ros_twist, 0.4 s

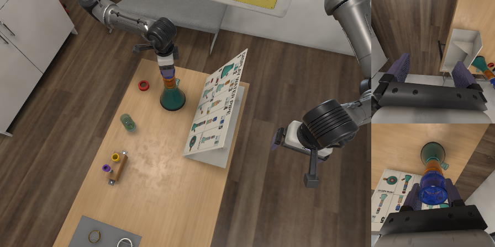R 353 -200 261, 0 -1 -100, -88 -48 1, 51. L 561 277 388, 0 0 -100, 0 -100 0, 94. Base. Camera 828 97 991, -35 -18 -92, -37 93 -4

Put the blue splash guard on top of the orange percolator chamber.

right_twist: {linear: {x: 0.000, y: 0.000, z: -0.019}, angular: {x: 0.00, y: 0.00, z: 0.00}}
right_gripper: {position: 0.046}
left_twist: {linear: {x: 0.000, y: 0.000, z: 0.000}, angular: {x: 0.00, y: 0.00, z: 0.00}}
left_gripper: {position: 0.094}
cmd_vel: {linear: {x: 0.000, y: 0.000}, angular: {z: 0.000}}
